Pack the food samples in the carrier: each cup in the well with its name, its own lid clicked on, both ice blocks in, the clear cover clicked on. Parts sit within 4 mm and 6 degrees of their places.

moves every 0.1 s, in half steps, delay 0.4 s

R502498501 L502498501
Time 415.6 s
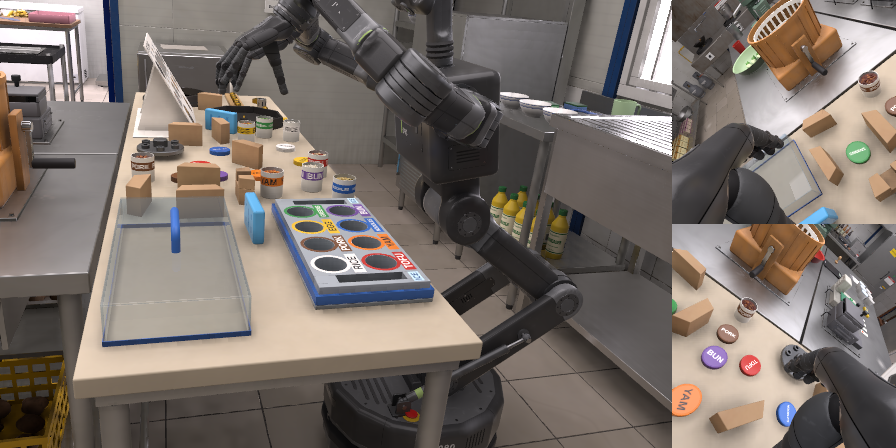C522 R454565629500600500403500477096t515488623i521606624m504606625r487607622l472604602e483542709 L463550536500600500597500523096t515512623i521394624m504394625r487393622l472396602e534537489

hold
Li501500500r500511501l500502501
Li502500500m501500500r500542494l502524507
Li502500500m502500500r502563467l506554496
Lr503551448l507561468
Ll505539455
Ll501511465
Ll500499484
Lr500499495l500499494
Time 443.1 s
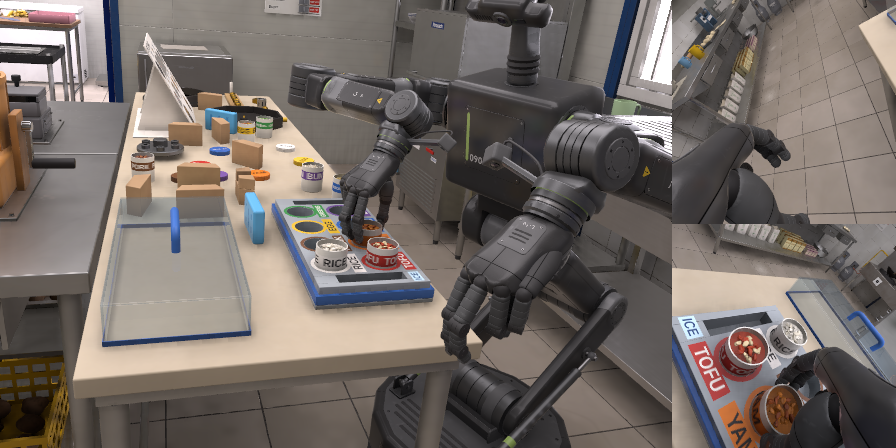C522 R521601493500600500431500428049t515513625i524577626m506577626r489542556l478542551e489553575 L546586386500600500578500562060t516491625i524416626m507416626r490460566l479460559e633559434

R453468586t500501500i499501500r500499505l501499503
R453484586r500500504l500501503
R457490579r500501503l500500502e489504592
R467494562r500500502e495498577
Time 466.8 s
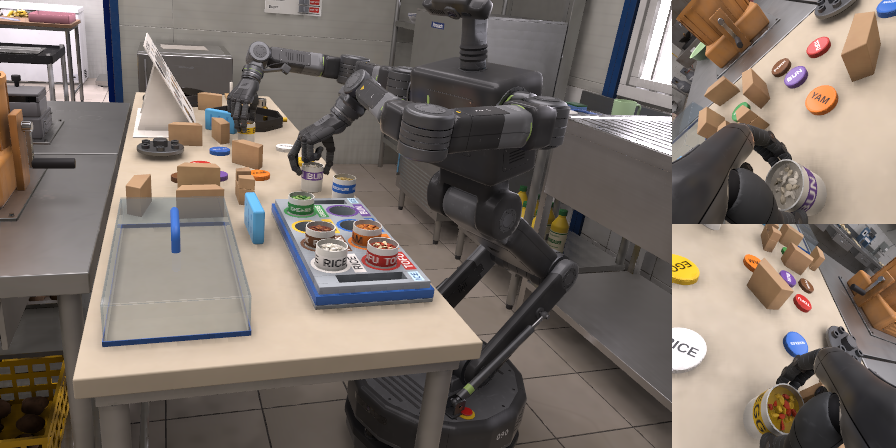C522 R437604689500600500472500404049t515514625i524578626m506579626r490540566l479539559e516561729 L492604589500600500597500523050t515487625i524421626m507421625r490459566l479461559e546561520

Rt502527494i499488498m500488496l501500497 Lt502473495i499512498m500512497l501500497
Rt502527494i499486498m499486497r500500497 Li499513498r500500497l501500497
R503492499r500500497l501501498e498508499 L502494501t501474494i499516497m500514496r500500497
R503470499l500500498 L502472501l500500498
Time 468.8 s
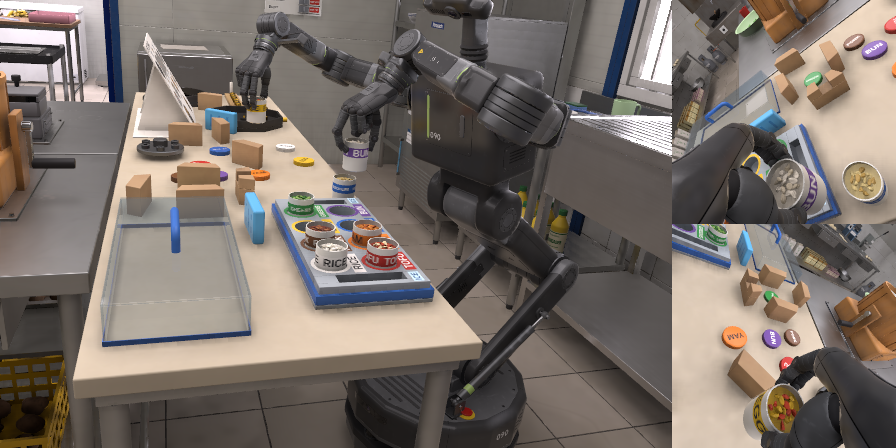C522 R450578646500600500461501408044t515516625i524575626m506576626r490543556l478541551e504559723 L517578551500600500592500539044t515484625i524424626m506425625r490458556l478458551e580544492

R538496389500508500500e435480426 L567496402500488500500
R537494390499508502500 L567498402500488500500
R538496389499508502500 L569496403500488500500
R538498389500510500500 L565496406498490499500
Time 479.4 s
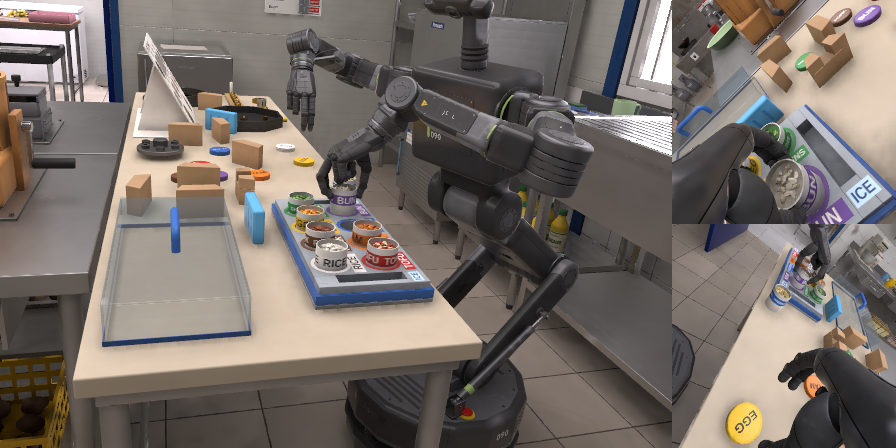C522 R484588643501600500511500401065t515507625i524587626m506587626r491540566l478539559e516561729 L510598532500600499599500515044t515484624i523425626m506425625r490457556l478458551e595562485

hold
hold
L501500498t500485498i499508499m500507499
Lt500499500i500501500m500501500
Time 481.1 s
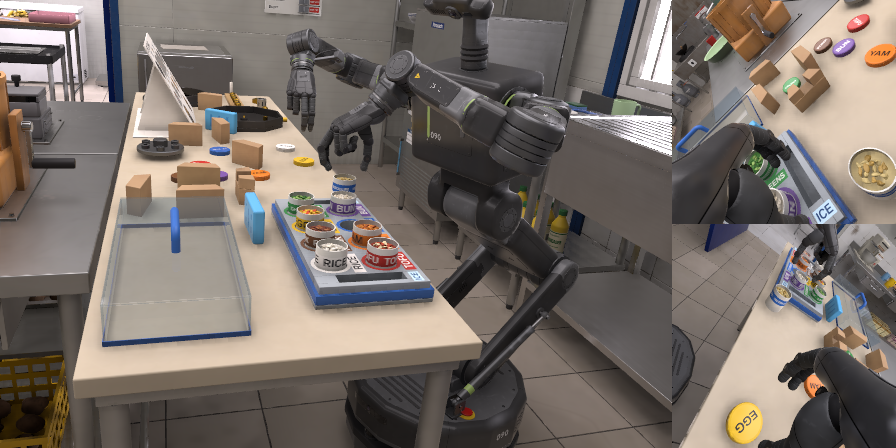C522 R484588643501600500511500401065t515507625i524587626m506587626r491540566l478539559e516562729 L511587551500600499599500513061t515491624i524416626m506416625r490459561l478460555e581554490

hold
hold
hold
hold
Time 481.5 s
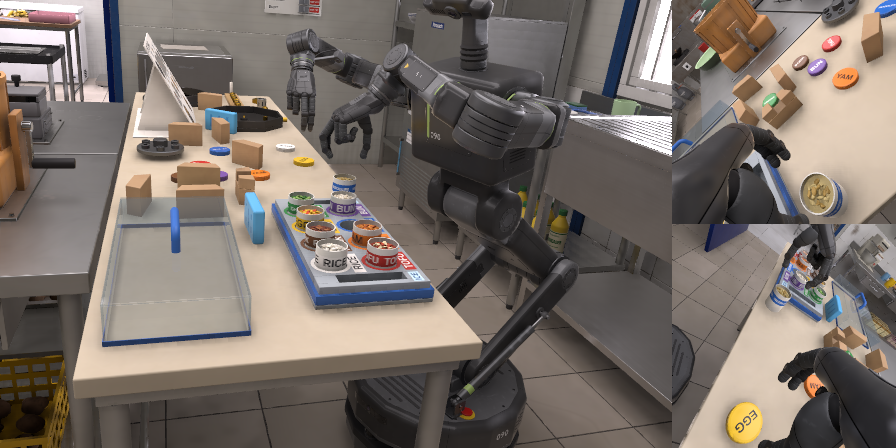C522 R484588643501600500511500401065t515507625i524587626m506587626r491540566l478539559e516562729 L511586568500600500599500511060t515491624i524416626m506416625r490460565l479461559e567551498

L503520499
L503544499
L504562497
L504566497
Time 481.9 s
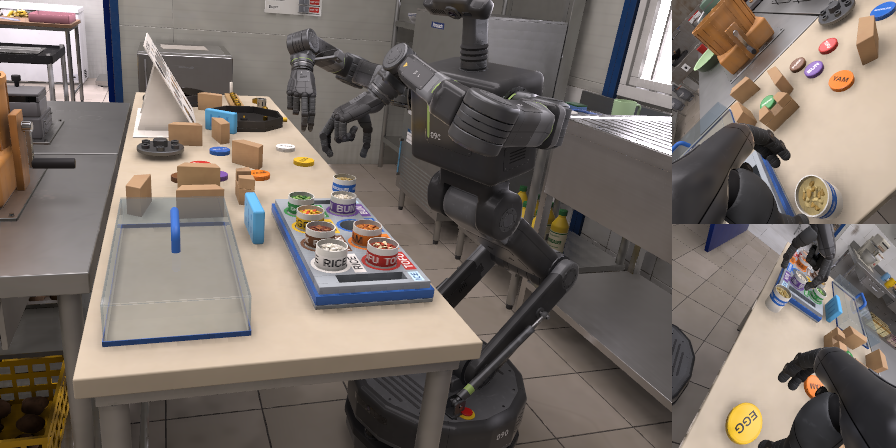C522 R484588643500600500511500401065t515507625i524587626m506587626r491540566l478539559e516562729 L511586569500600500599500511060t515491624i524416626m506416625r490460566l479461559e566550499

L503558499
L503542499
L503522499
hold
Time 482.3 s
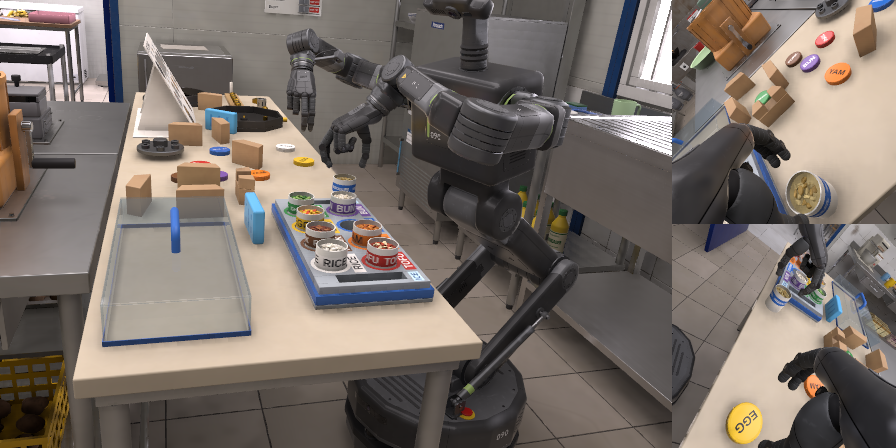C522 R484588643501600500511500401065t515507625i524587626m506587626r491540566l478539559e516562729 L511594569500600500599500510060t515491624i524416626m506416625r490460566l479461559e566555499

hold
hold
L501498498t500495500i500504500m500505500
L501500498
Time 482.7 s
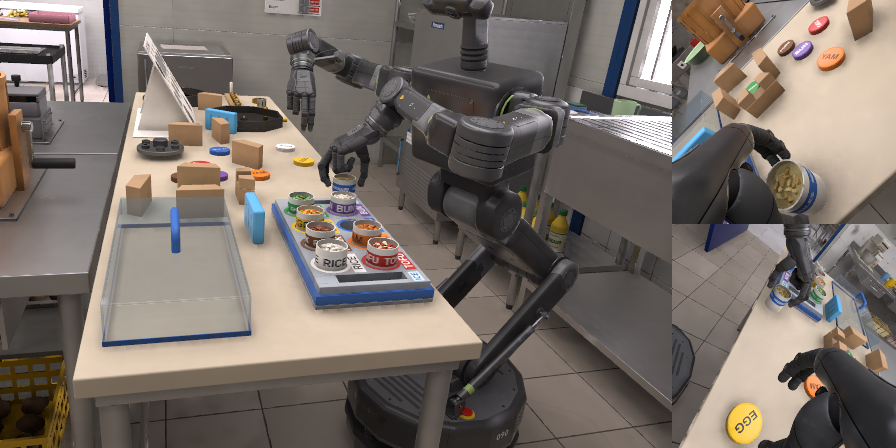C522 R484588643501600500511500401065t515507625i524587626m506587626r491540566l478539559e516562729 L511604569500600500599500510060t515491624i524416626m506416625r490460566l479461559e567562498

Lt500495500i500504500m500505500
Lt500496500i500505500m500505500
Lt500496500i500505500m500505500
Lt500501500i500505500m500505500
Lt500499500i500501500m500501500
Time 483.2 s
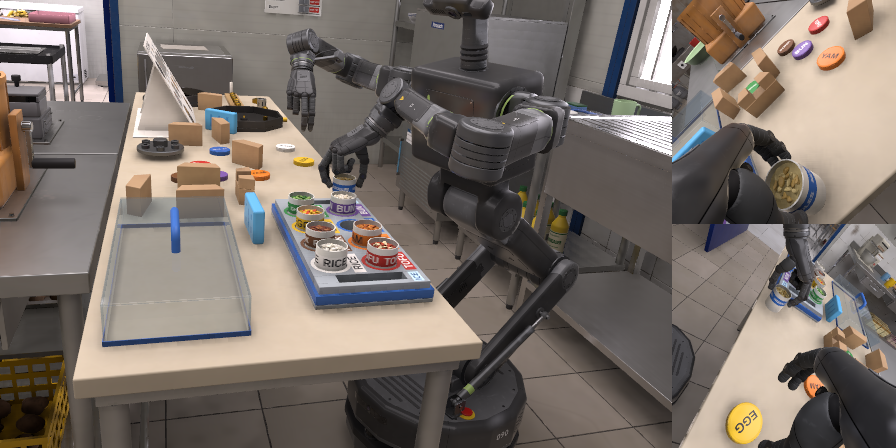C522 R484588643501600500511500401065t515507625i524587626m506587626r491540566l478539559e516562729 L511604569500600500599500510052t515487625i524419626m506420626r490460566l479461559e567562498

Lt501489498i500505499m500504498r500500499l500500499
Lt502477496i499508498m500508497r500500497l500500497
Lt502472494i499512497m500512496l501500497
Lt501474495r500500497
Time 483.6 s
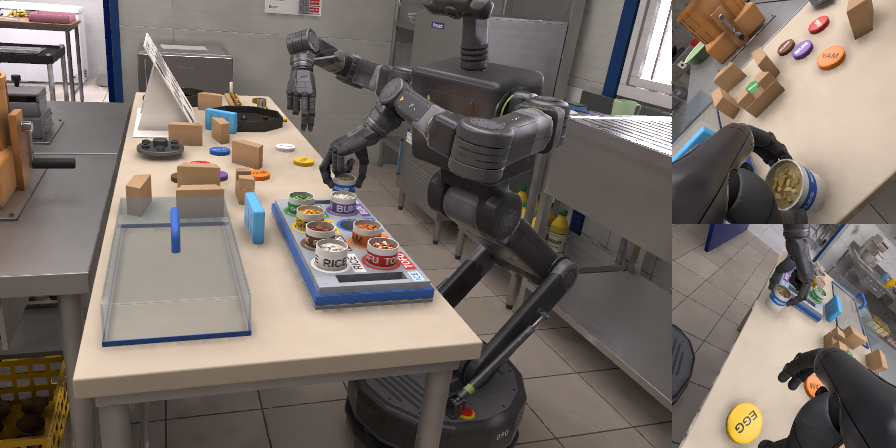C522 R484588643501600500511500401065t515507625i524587626m506587626r491540566l478539559e516562729 L511604569500600500599500511048t515487625i524423626m506424626r490460566l479461559e567562498

L502494501t501474494i499514497m500514496r500500497l501499498
L502470501l500500498
L501442498i498514498r500500497l500500498e498458504
L503414495l500500498
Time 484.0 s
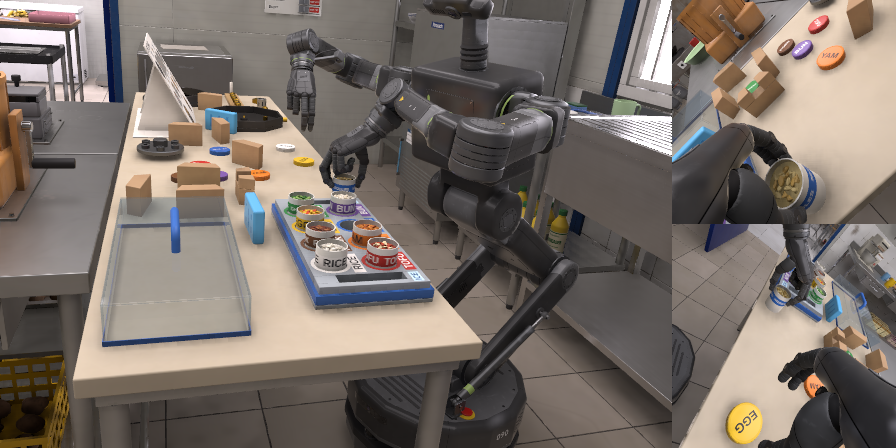C522 R484588643501600500511500401065t515507625i524587626m506587626r491540566l478539559e516562729 L511604569500600500599500510044t515484624i524424625m506424625r490460563l479461557e567562498

L503398486500498500500r500499497l500499498
L506408455500492500500
L509430425500488500500
L510458398500484500500r499499498l500499498
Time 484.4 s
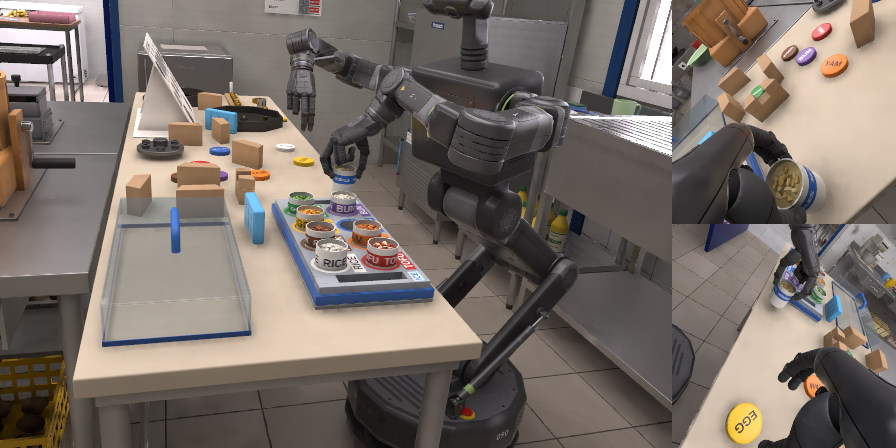C522 R484588643501600500511500401065t515507625i524587626m506587626r491540566l478539559e516562729 L511596569500600500599500510044t515484624i524424625m506425625r490460560l479460554e567558498

L510478385500484500500
L511492383500484500500e583510461
L510498385498484499500t502473494r500498499
L510500385498484499500
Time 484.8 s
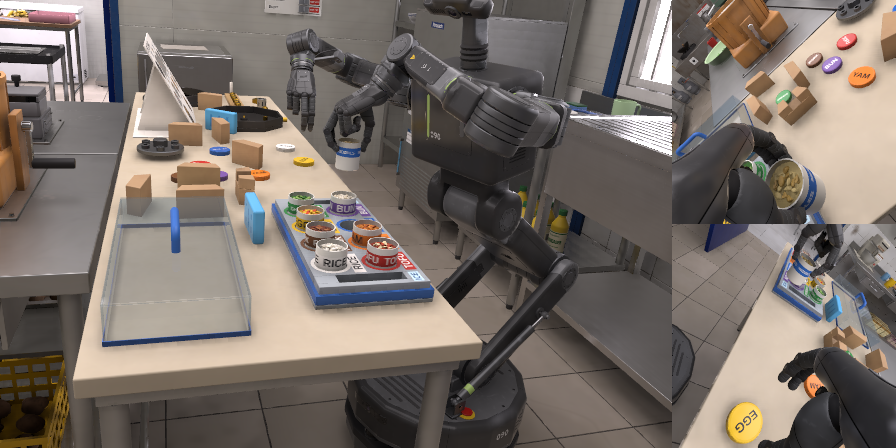C522 R484588643501600500511500401065t515507625i524587626m506587626r491540566l478539559e516561729 L512579558500600500599500517044t515484624i524424625m506425625r490459557l479459552e573549495

L511504388499484502500
L512518395499484502500
L509534412500486500500
L506546447500490500500
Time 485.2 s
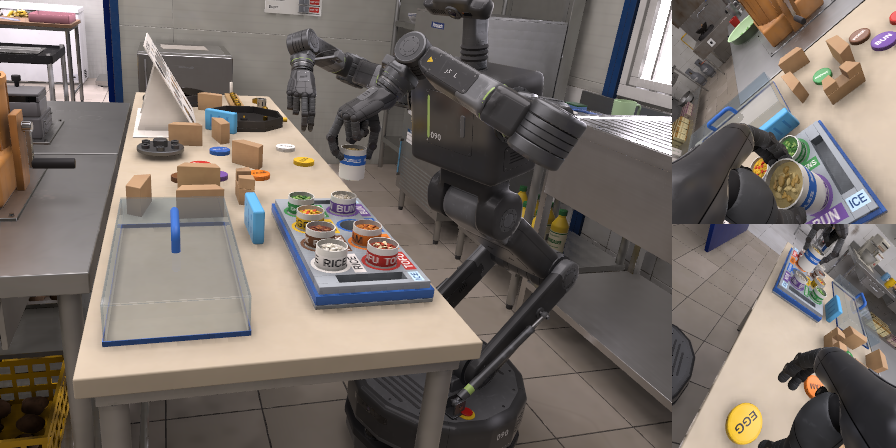C522 R484588643501600500511500401065t515507625i524587626m506587626r491540566l478539559e516562729 L514578534501600500596499528044t515484624i524424625m506425625r490457556l478459551e590551487

L503544479
L501528498497498501500
L502508501
hold
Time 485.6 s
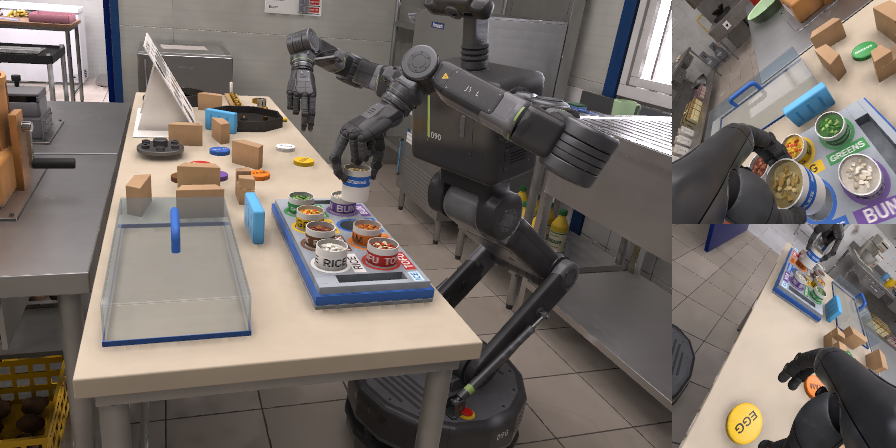C522 R484588643500600500511500401065t515507625i524587626m506587626r491540566l478539559e516562729 L515583514500600500592500538044t515484624i524424625m506425625r490457555l478459551e603556483

hold
R503518499 L504510500e504496500
R503540499 L504522500
R503562499499502502500 L504528500
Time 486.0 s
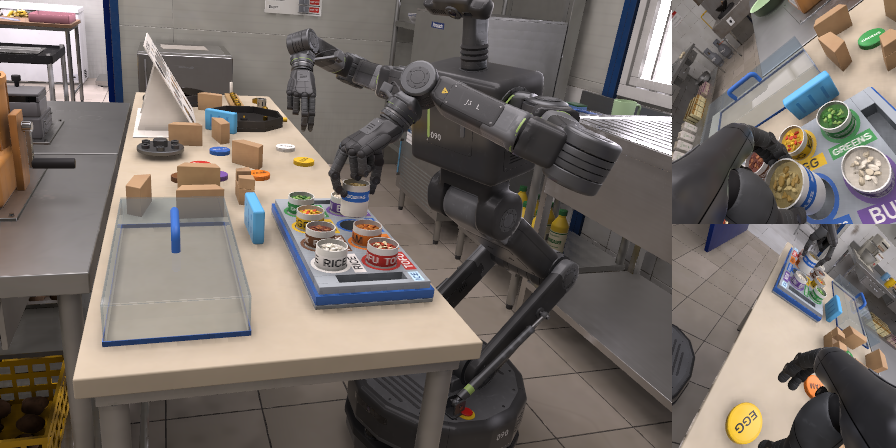C522 R484588643501600500511500401065t515507625i524587626m506587626r491540566l478539559e516562729 L515589513500600499592500539044t515484624i524424625m506425625r490457555l478459551e605559483

R503574499 L504530500
R502576501 L503530499
R502570501 L501530498
R503556499e505502503 L503528499
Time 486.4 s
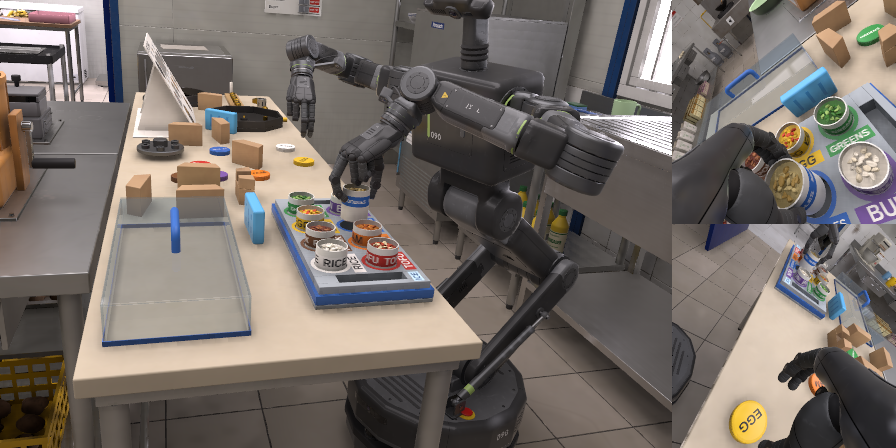C522 R484594643501600500511500401065t515507625i524587626m506587626r491540566l478539559e517561730 L516592513500600499592500539044t515484624i524424625m506425625r490457555l478459551e605559483

R503540499 L503526499
R501520498 L502516501
R500506500
Rm500501500
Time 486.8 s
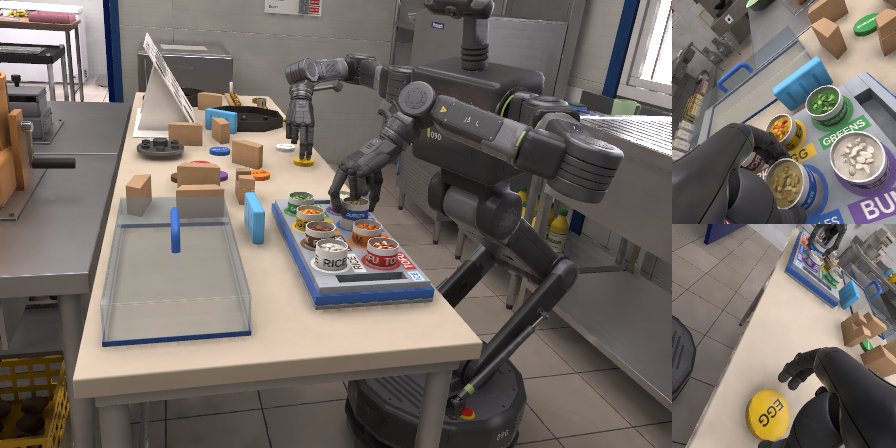C522 R484609643500600500510500401065t515507625i524587626m506587626r491540566l478539559e520560731 L516599513500600499592500539044t515484624i524424625m506425625r490457555l478459551e606562483

hold
hold
hold
hold
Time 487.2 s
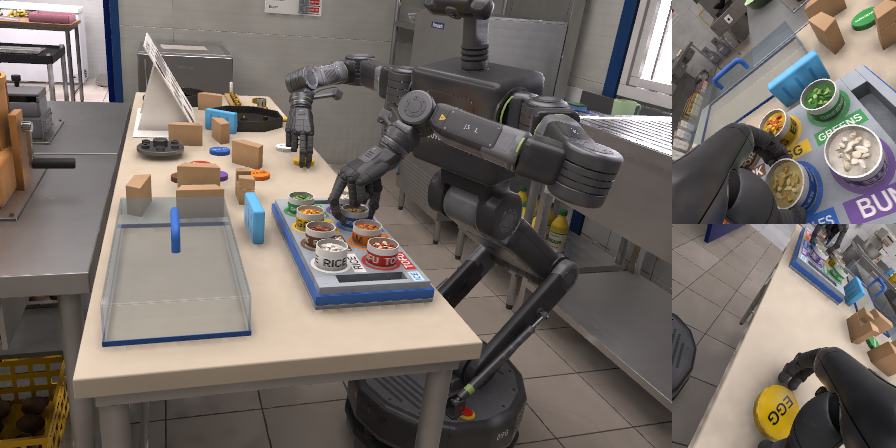C522 R484613643500600499510499401064t515507625i524587626m506586625r491540566l478539559e520561731 L516602513500600499592500539044t515484624i524424625m506425625r490457555l478459551e607564483

Rm500501500
Lt503473494m499513497
Rt499499499
hold
L500498500
hold
R502498501t500500501i500499500
R502496501
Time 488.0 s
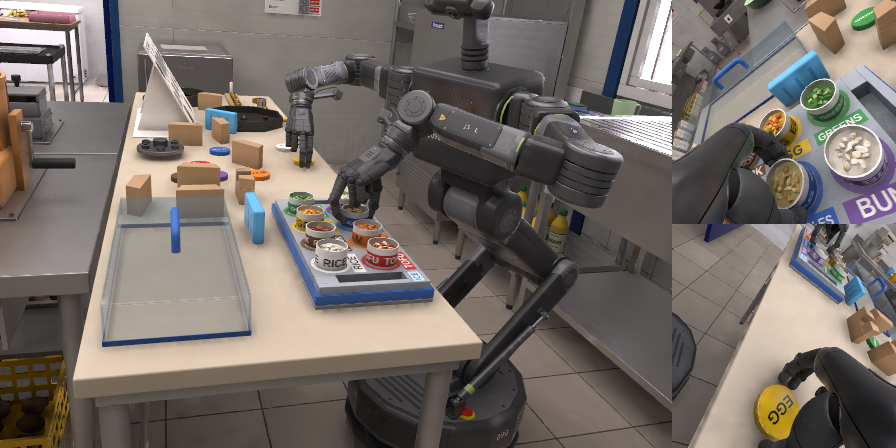C522 R484613643500600500510500401065t515507624i524587626m506587625r491540566l478539559e520561731 L516602513500600499592500539044t516484624i523424625m505425625r490457555l478459551e607564483

R502494501
Lt501473494
R501496498
hold
hold
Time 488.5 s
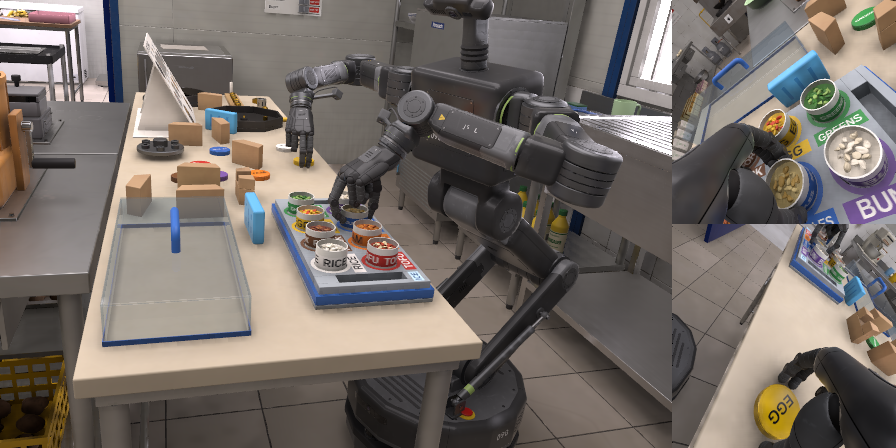C522 R484613643500600500510500401065t514506625i524586625m506587625r491540566l478539559e521561731 L516602513500600499592500539044t516484624i523424625m505425625r490457555l478459551e607564483

Rt501501500i500498500m500497500 L501498498t500480496i500510498m500509497
R502500501t501503500i500495500m500495500 L501500498t500493499i500503499m500503499
Rm500495500 Lt500501500i500499500m500499500
Rt500504500i500495500m500495500 L503494499i499499500m500499500
Rt500503500i500495500m500495500 L505472498t501502500i500498500m500499500
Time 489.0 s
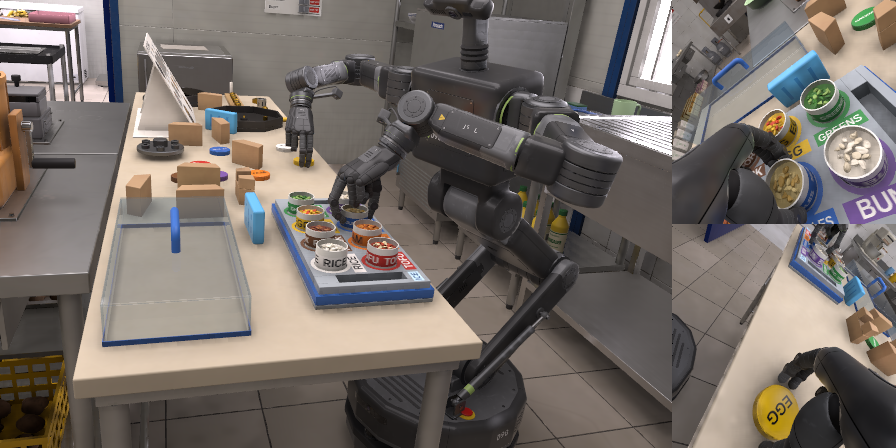C522 R484613643500600500510500400065t514506625i524586625m506587625r491540566l478539559e520561731 L516602513500600499592500539044t515484624i523424625m505425625r490457555l478459551e607564483

Rt500504500i500495500m500495500 L509448491t500502500i500498500m500498500
Rt500499500i500495500m500495500 L529434468502500501500t500505500i500495500m500494500r500501501l500501501
Rt500507499i499497499m500497499 L549438443t500508500i500492500m500490500r500501502
Rt501524497i499491499m500491498r500500497l501501498 L567458423t500506500r500502506l500501504e591484499
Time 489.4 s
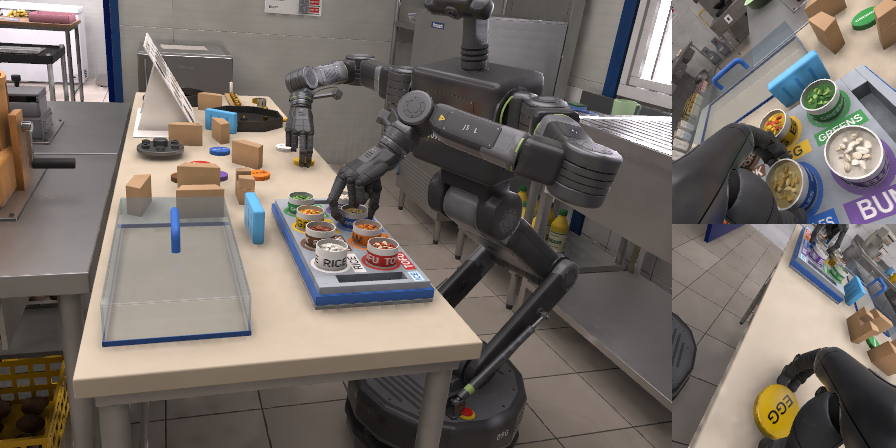C522 R484613643500600500510500401057t515509625i524581626m506582625r491540566l478539559e520561731 L516602513500600499592500539048t515486624i524422625m505423626r490457555l478459551e607564483

Rt503539491i498485497m500485495 L574480415m501496500r500501504l501501504e599490506
Rt503540489i498481496m499482494l501501497 L576492414r500502507l501501506
R501494498t503541488i498478495m499479493r499500497 L571496420r500501505
R500472500l500500498 L554500438501500498500r500501504l500500504
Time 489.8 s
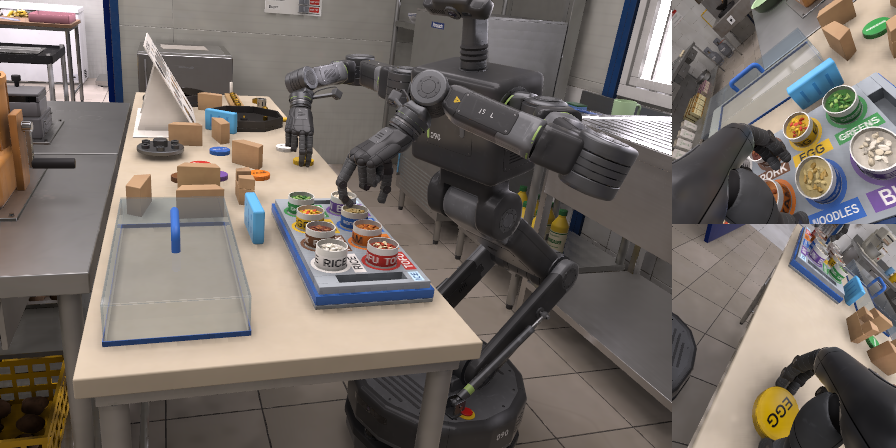C522 R484613643500600500510500400053t515509625i524577625m506578625r491540566l478539559e520561731 L521590506500600500592500539058t515490624i523417625m505417626r490458556l478459551e614560482

R500444500r500500497l500500498 L538500455t500499500r500500502l500500502
R500416496i498478495r500500497l500500498 L520498476
R501400485500502500500
R503410456501510498500r500501497l500501498
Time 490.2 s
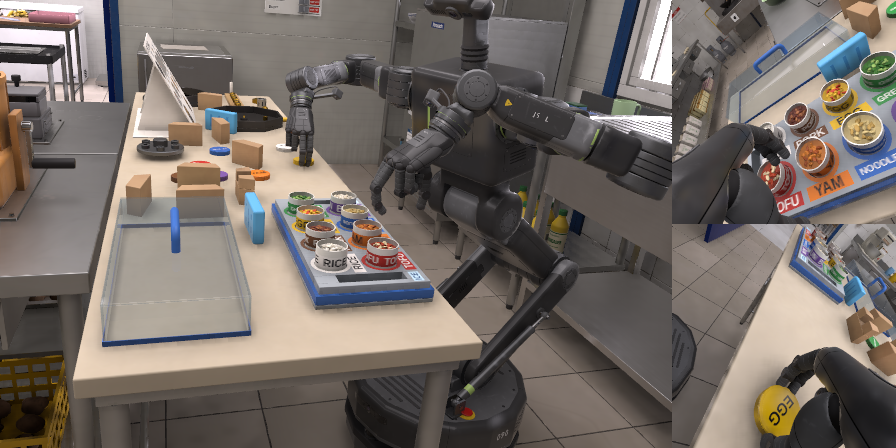C522 R484613643500600500510500400049t515513624i524578625m506578625r490540563l479540556e521561731 L536587489500600500592500539066t515494624i524413625m506413626r490460564l479461557e634560484

R505430423501518498500 L500500500
R507460399500520500500
R509482387500520500500t504540488r500501499l500501499
R511494383500520500500
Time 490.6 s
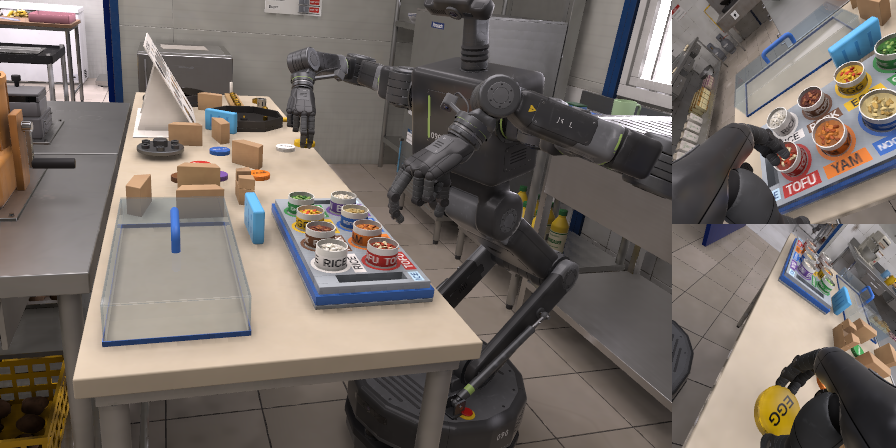C522 R484597642499600499509500400049t515513624i524577625m506578625r490540559l479540554e519561730 L541587483500600500592500539065t515493624i524413625m506413626r490460566l478461559e639560486

R511498383498522499500e401482405
R511500383498522499500r499501499l500500499
R510498385499522502500
R510500385499520502500
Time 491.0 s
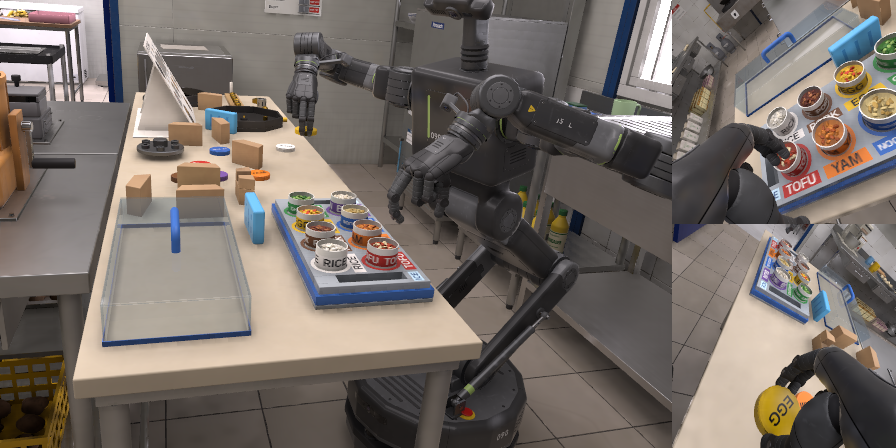C522 R486587622500600500496500400049t515513624i524577625m506578625r490541557l478541552e500559720 L541588483500600500592499539065t515493624i524413625m506413626r490460566l478461559e639560486

R508500384499520502500
R510500385500522500500e453474368
R510500385500522500500
R510498385499522502500
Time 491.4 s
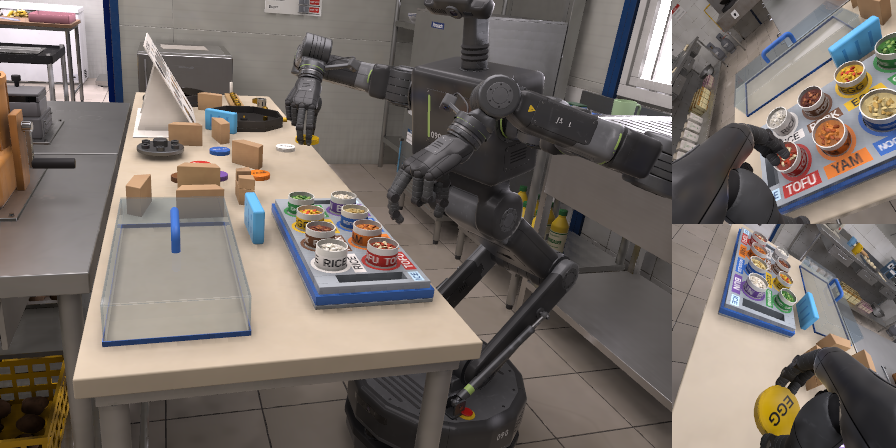C522 R488587598500600501481501402049t515513624i524577625m506578625r490542556l478542551e480555697 L541588483500600500592499539065t515493624i524413625m506413626r490460566l478461559e639560486

R508498384499522502500
R507498386499522502500
R507500386499522502500
R509500387499520502500e523488378
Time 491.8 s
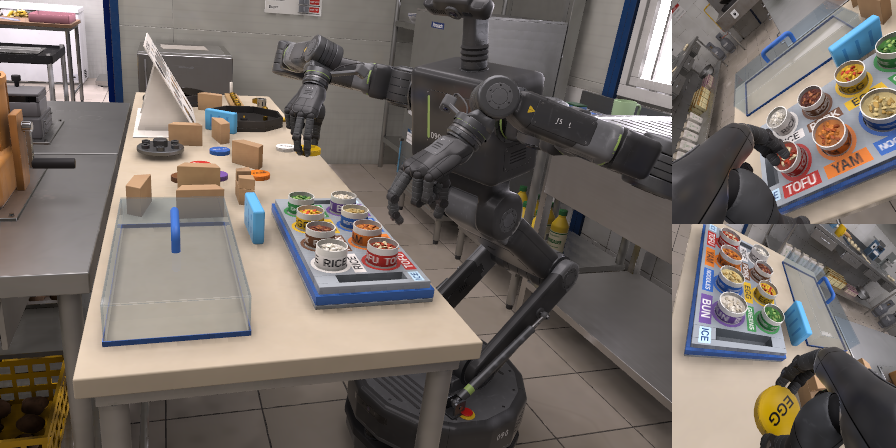C522 R490587573501600501466501406049t515513624i524577625m506578625r490542556l478542551e470551670 L541588483501600500592499539065t515493624i524413625m506413626r490460566l478461559e639560486

R508500388499520502500e532484387
R506498387497522501500
R506500387499522502500
R505502394499520502500
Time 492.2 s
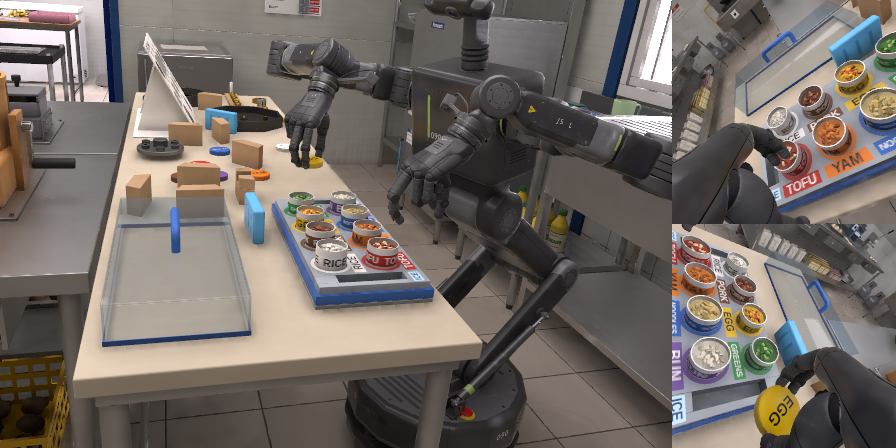C522 R492587548501600501452501412049t515513624i524577625m506578625r490542556l478542551e470548642 L541588483500600500592499539065t515493624i524413625m506413626r490460566l478461559e639560486

R503504402499518502500
R502508426499516502500
R501510453499512502500
R498508478
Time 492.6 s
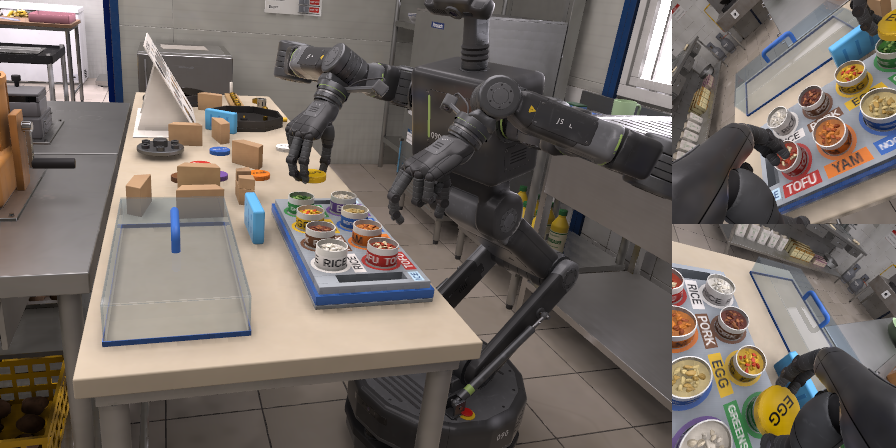C522 R494587524501600501440501420049t515513624i524577625m506578625r490542556l478542551e478546617 L541588483500600500592499539065t515493624i524413625m506413626r490460566l478461559e639560486

hold
hold
hold
hold
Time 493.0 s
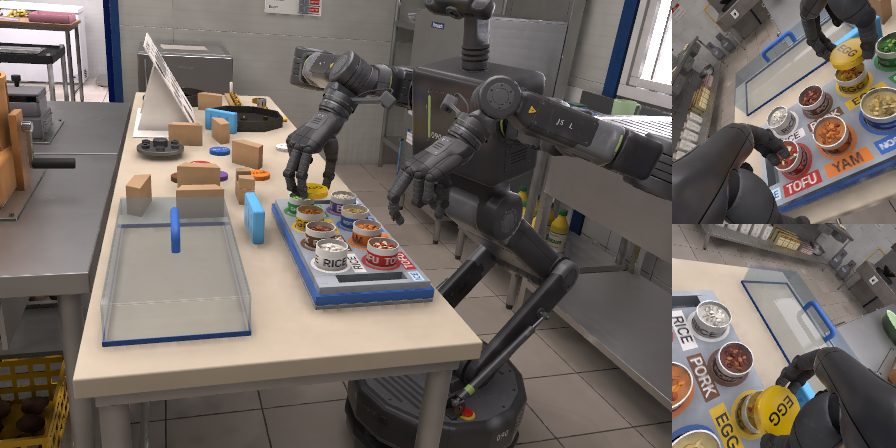C522 R495589507500600501431501428049t515513624i524577625m506578625r490542556l478542551e488547602 L541588483500600501592499539065t515493624i524413625m506413626r490460566l478461559e639560486

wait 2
R498498504 L500496504
hold
R500496504
L501498503
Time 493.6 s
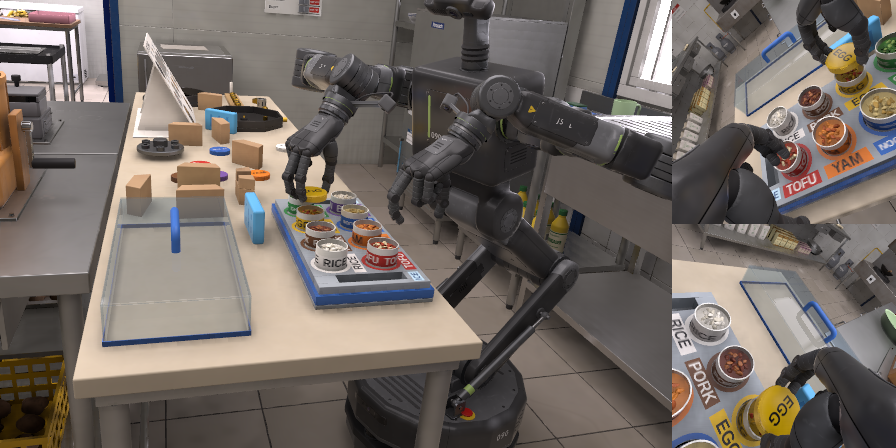C522 R495589507500600501431500428049t515513624i524577625m506578625r490542556l478542551e489547601 L541588483500600501592499539065t515493624i524413625m506413626r490460566l478461559e639560486

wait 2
R502514501e502504496
R504528502e500508500
R504536502
R501534503
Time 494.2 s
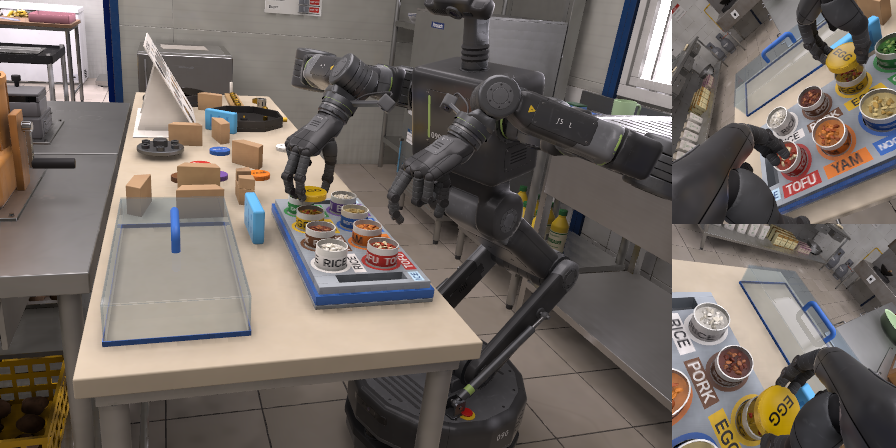C522 R495589507500600501431500428049t515513624i524577625m506578625r490542556l478542551e489547601 L541588483500600501592499539065t515493624i524413625m506413626r490460566l478461559e639560486

R501530503
R501522503
R501518503
R501520503
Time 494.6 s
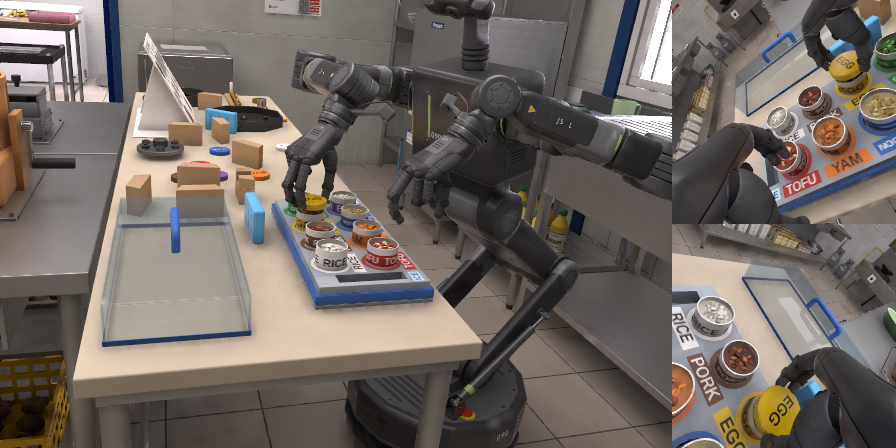C522 R495594507500600501431500428049t515513624i524577625m506578625r490542556l478542551e489549601 L541588483500600500592500539065t515493624i524413625m506413626r490460566l478461559e639559486

R501520503501500498500
R500516504
R502500505
R502484505
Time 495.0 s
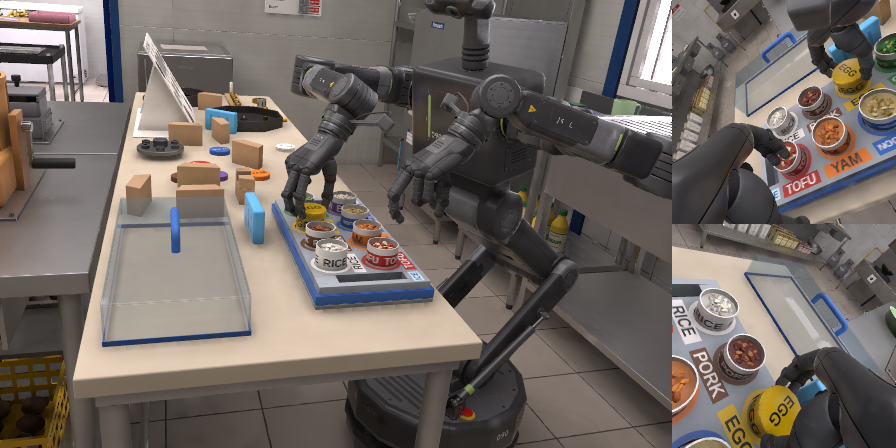C522 R495598506500600500431499428049t515513624i524577625m506578625r490542556l478542551e488551601 L541588483500600500592500539065t515493624i524413625m506413626r490460566l478461559e639559486

R503482504
hold
hold
hold
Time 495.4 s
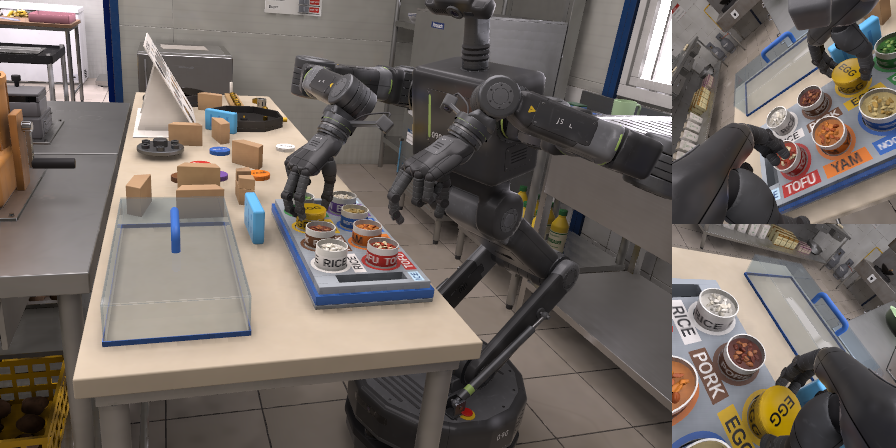C522 R495598506500600500430500428049t515513624i524577625m506577624r490542556l478542551e488552601 L541588483500600501592499539065t515493624i524413625m506413626r490460566l478461559e639560486

hold
R500500504t502522497i498489499m500490498
R500504504t500501500i500500501m500499500
Rt500499500i500501500m500501500
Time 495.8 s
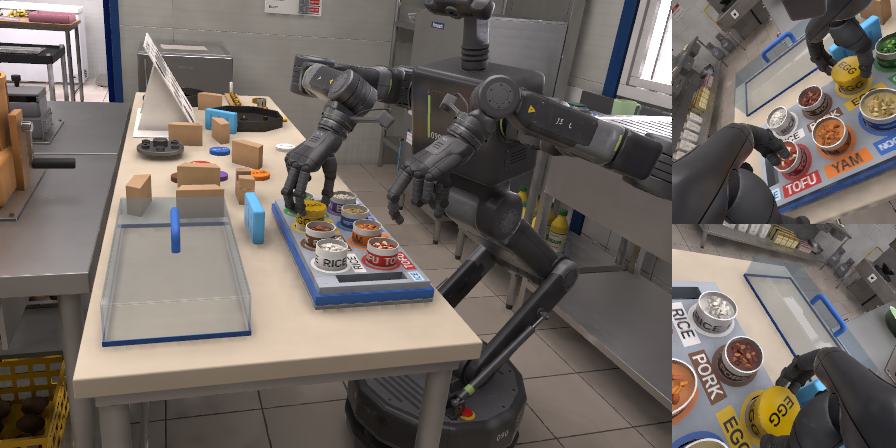C522 R495596506500600500431500428049t515513624i524577625m506578624r490542556l478542551e488551601 L541588483500600501592499539065t515493624i524413625m506413626r490460566l478461559e639560486

R502496505t500499500i500501500m500501500
R501476510500496500500t500499500i500501500m500501500
R501454523500490500500t500498500i500502500m500502500 L499498506
R500450555500482500500t500493500i500508500m500508500r500500503l501499503e466472550 L487496520
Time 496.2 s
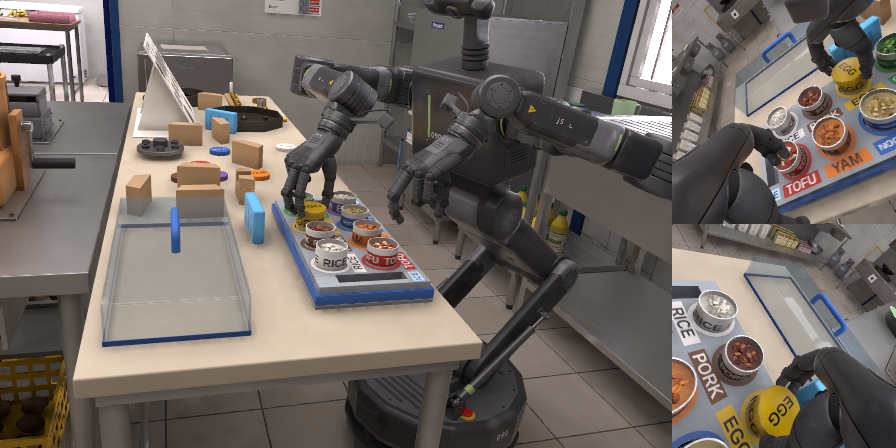C522 R495597506500600500431500428052t516511625i524579626m506579625r490542556l478542551e488551601 L541588483500600500592500539065t515493624i524413625m506413626r490460566l478461559e639559486

R500458584500474500500t500495500i500507500r500499504l500499503e450478575 L472496539500502500500
R500476605500470500500t500498500m500504500r501497504l501498506e442490598 L455496558500504500500
R501488612501470498500r500499505l500499504 L445498568500504500500
R501496616501470498500r500499505l500500503 L441498575499504502500
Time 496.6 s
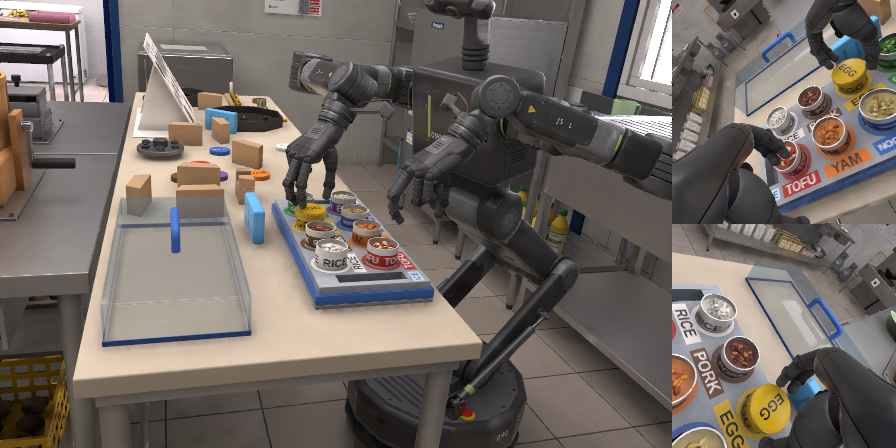C522 R495592510500600500434500425056t515509625i524581626m506581625r490542556l478542551e487549603 L541588484500600501592499540065t515493624i524413625m506413626r490460566l478461559e639559486

R502500615501470498500r500500504l500500502 L440498577499504502500
R503500616501470498500t500501500 L438498580500506500500e412492495
R503498616501468498500r500500502 L436498579
R502498615501468498500r500500501l501500501e488512619 L442496573500504500500
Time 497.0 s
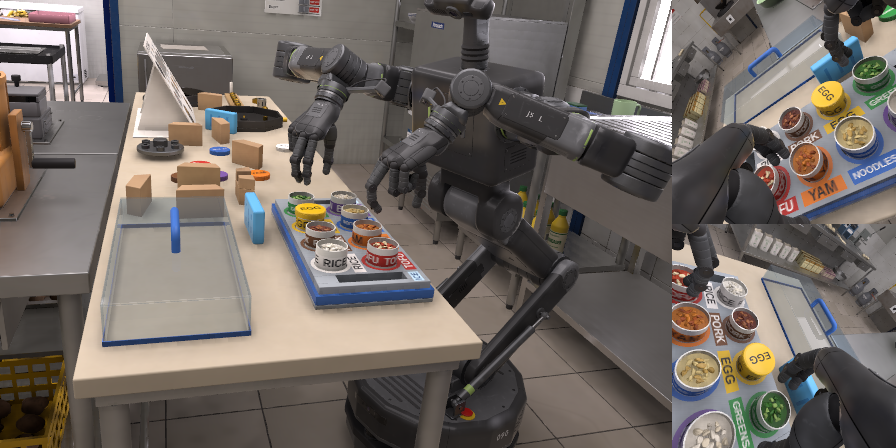C522 R495587531500600500451500413066t515506625i524587626m506587625r490540562l478540557e476546622 L531588495500600501593500537065t515493624i524413625m506413626r490460566l478461559e629559484

R502500615503470499500 L449496565499504502500
R502498613500470500500 L462498552
R503500611501470498500l500499501 L474500536500502500500
R502500606501472498500 L487498520
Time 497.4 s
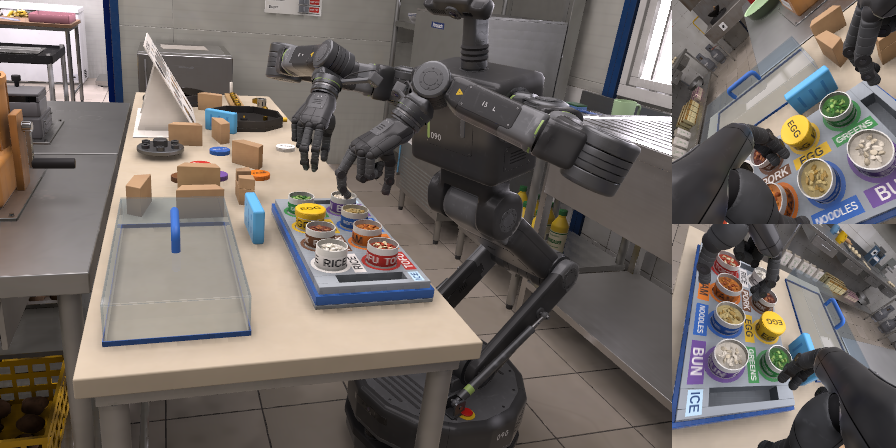C522 R495587554500600500471500404065t515506625i524587626m506587625r490540566l478540558e469550646 L518588511500600501594500534065t515493624i524413625m506413626r490460566l478461559e611558482

R501500598503474499500
R503498579502478501500 L502498501
R503498556501484498500
R503500529501490498500
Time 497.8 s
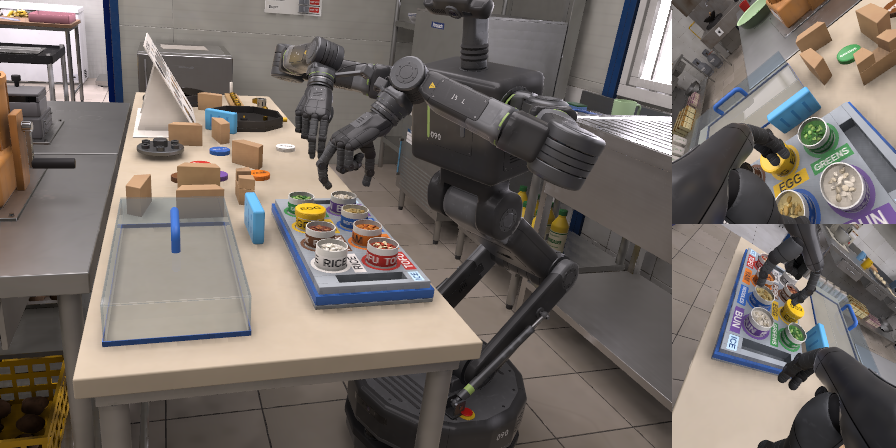C522 R495587577500600500492500400065t515507624i524587626m506587625r490540566l479539559e470553671 L510588521500600500595500532065t515493624i524413625m506413626r490460566l479461559e598558484

hold
hold
hold
hold
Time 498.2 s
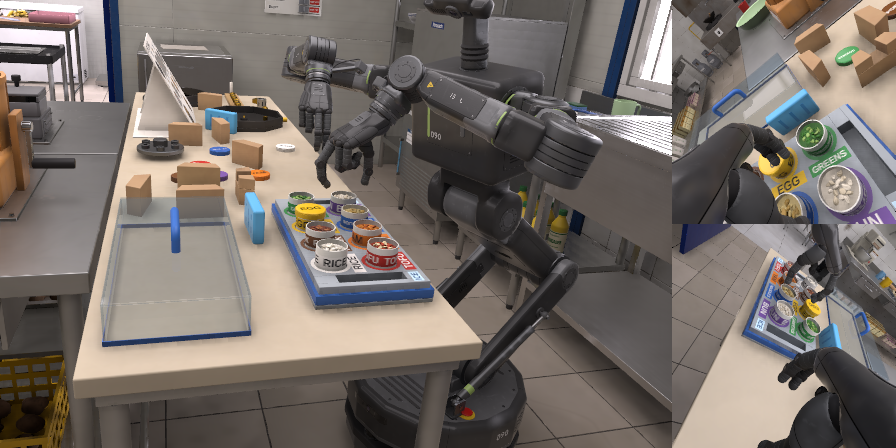C522 R496587592500600500506500400065t515507624i524587626m506587625r490540566l478539560e475556689 L510588521500600500595500532065t515493624i524413625m506413626r490460566l479461559e597558484

hold
hold
R503498499 L503498499
hold
hold
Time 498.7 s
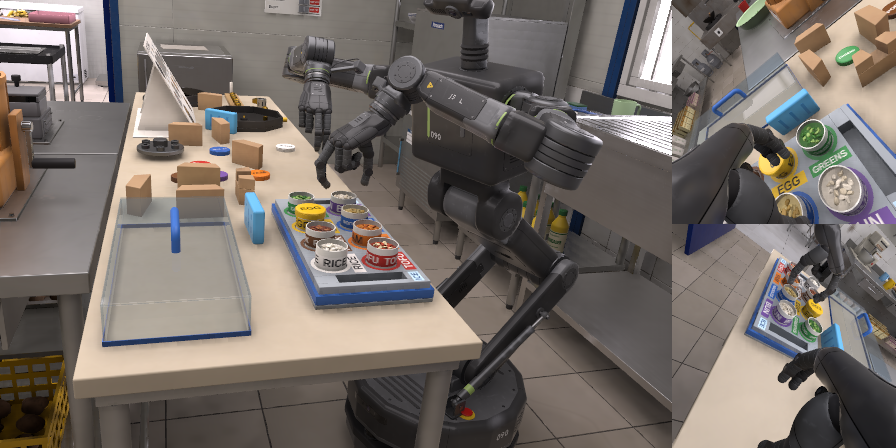C522 R496588592500600500507500400065t515507624i524587626m506587625r490540566l478539560e476556690 L510588521500600500595500532065t515493624i524413625m506413626r490460566l479461559e597558484

hold
B500497497
B500488489
B500475477
B499462465
B498452456
